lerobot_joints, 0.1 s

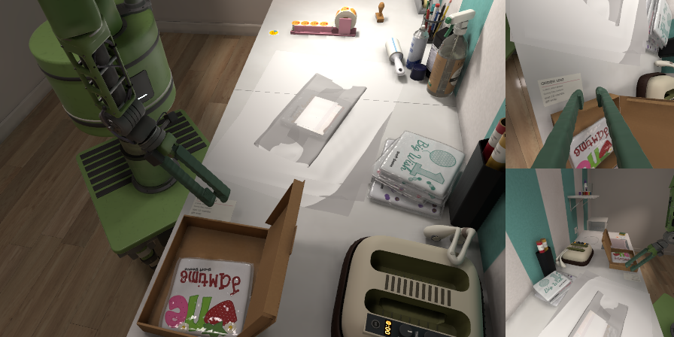R joints 8 62 133 -39 -44 72, 515 80 94, 39 39 -84, 58 60 55, 32. Torso joints 139. Camera 1127 -90 886, -60 29 -75, 52 85 -9
{"j1.pos": 7.8, "j2.pos": 62.5, "j3.pos": 132.8, "j4.pos": -39.0, "j5.pos": -44.1, "j6.pos": 71.9, "grip.pos": 23, "t1.pos": 139.3}

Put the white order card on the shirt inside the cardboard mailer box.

{"j1.pos": 9.8, "j2.pos": 62.7, "j3.pos": 130.2, "j4.pos": -50.5, "j5.pos": -40.8, "j6.pos": 72.1, "grip.pos": 23, "t1.pos": 139.3}
